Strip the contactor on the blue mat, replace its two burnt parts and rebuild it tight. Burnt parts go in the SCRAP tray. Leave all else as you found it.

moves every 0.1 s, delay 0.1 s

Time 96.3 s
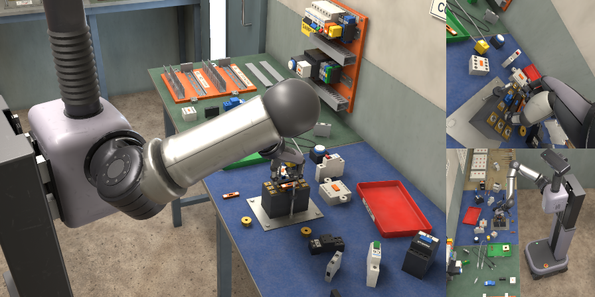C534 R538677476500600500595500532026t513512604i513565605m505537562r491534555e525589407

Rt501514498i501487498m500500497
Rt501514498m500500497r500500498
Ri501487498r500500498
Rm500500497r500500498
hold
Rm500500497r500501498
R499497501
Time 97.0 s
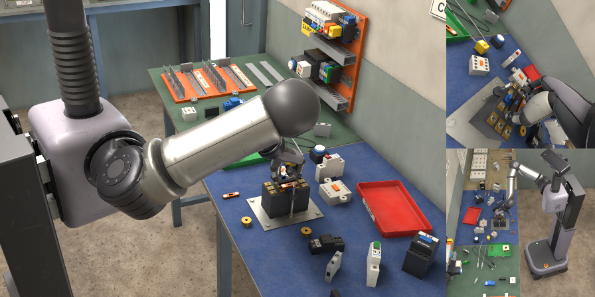C534 R538677476500600500595500532025t513513604i512565605m506537556r491534550e525589407

R499493501
R499490501m500501499r500501498
R498488500
R498489500
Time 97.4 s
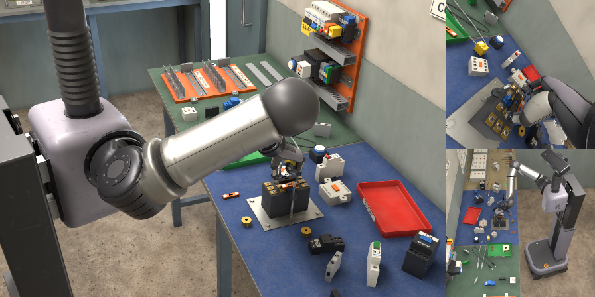C534 R538675477500600500595500532025t513513604i512565605m506537554r491535548e525588407

R500490500
R506485499
R514478498
R526479496
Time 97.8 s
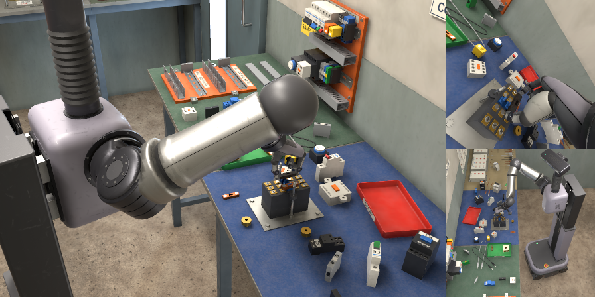C534 R539671476500600500595500532025t513513604i512565605m506538553r491536547e524586405

R536486494
R546499493
R551510492
R553519491
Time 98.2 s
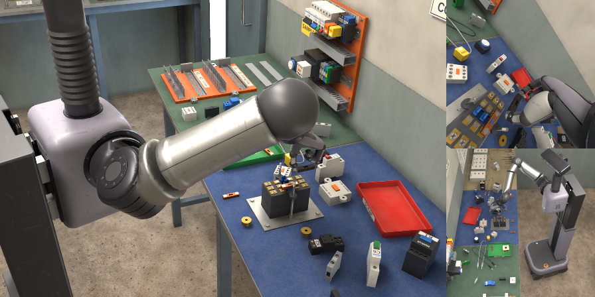C534 R551666474500600500595500532025t513513604i512565605m506538553r491536547e524586400

R553521491
R553522491
R553521491
R553521491
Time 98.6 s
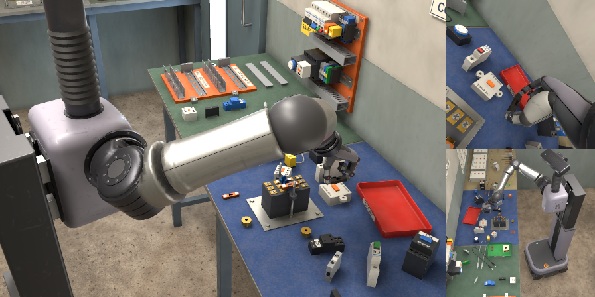C534 R571673471499600500595501532025t513513604i512565605m506538553r491536547e527593400

R553521492
R553521492
R552520492
R546518493
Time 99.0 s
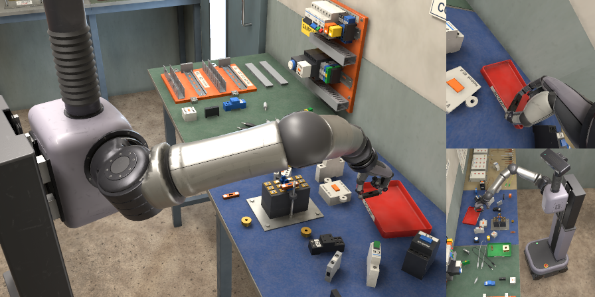C534 R590681468499600500595501532025t513513604i512565605m506538553r491536547e531602405

R537515494
R522509496
hold
hold
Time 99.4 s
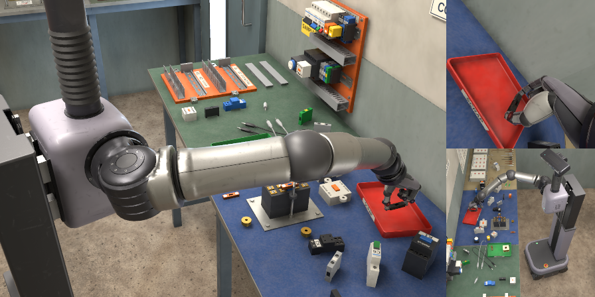C534 R605687465499600500595501532025t513513604i512565605m506538553r491536547e533614410

hold
hold
R500508501500499500500
R501518500500497500500
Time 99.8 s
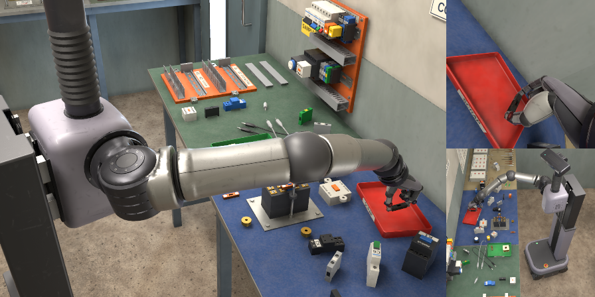C534 R605688465500600500595500532025t513513604i512565605m506538553r491536547e533614410

R501522500
R500518500
R499509501500499499500
R498503501
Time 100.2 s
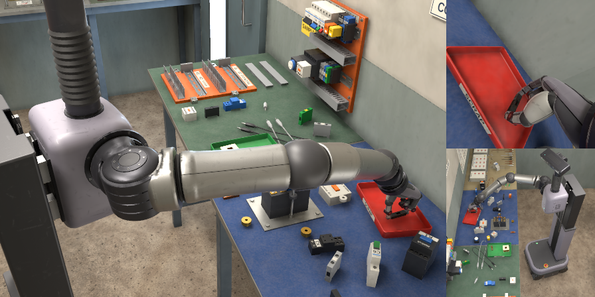C534 R606694465500600500594500534025t513513604i512565605m506538553r491536547e533619412

hold
hold
hold
Rt501507499i501493499
Rt500499500i500499500
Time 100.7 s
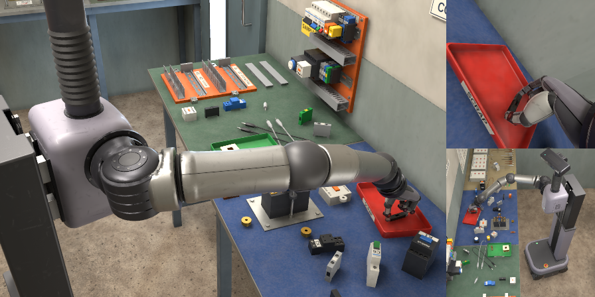C534 R606695465500600500594500535025t513513604i512565605m506538553r491536547e533620412

Rt500498500i500502500
R499499500t500498500i500503500
Rt500497500i500504500
Rt500496500i500505500m500499502r500499502
